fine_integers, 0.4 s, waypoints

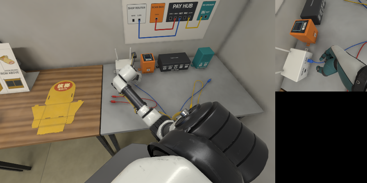R 515 -422 73, 78 -7 -62, -47 -72 -51, 11, tips 15 28 124, 15 65 125, 6 44 74, -10 40 66, -21 39 59. Base. Head -43 52. Camera 55 -55 662, 44 -42 -79, -68 -74 1
51470,-42206,7265,-24101,10076,-11991,1144,1452,2812,12424,1499,6547,12529,622,4364,7384,-968,4027,6595,-2110,3937,5918,0,0,0,-7446,9008

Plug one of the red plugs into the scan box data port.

50218,-38460,8624,-25573,4585,-10157,1368,1462,2663,12422,1446,6744,12532,611,4367,7392,-977,4033,6537,-2136,3930,5917,23,-6,2,-7442,9007
